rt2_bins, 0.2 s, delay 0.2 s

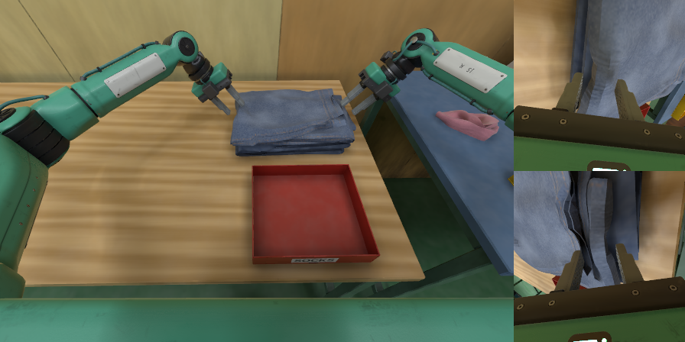R 716 -291 905, 0 57 -82, 0 -82 -57, 45. L 718 70 905, 1 -57 -82, 1 -82 57, 45. Base. Head 0 52. Camera 132 -1 1335, 61 0 -79, 0 -100 0

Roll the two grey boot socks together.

0 116 119 148 115 128 128 151 116 138 148 140 129 128 151 128 128 128 128 128
